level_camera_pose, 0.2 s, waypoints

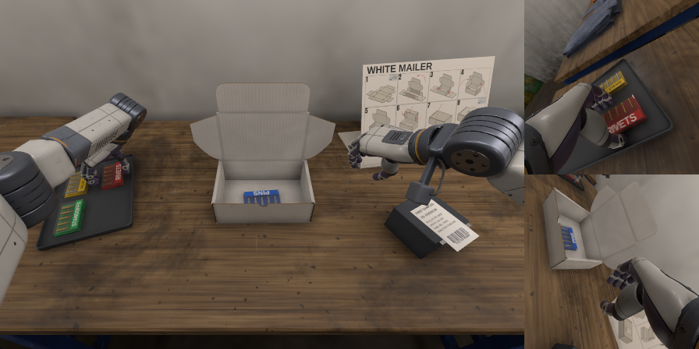R 226 376 395, 10 93 34, -72 -17 67, 36, tips 15 21 124, 21 72 125, 4 72 125, -13 73 122, -27 74 109. L -447 523 529, -3 100 -1, 93 4 35, 63, tips 15 -6 125, 21 -85 126, 4 -85 126, -12 -85 122, -27 -85 109. Base. Head 0 45. Camera 547, 0 71 71, 100 0 0
R557594349510593534428483567036t500500500i500500500m500500500r500500500l500500500 L388631382497600499593504535063t500500500i500500500m500500500r500500500l500500500 B500500500 E500500

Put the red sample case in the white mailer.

R557594349510593534428483567035 L388633382497600499593504535057t500497500i500504500m500505500r500505500l500504500
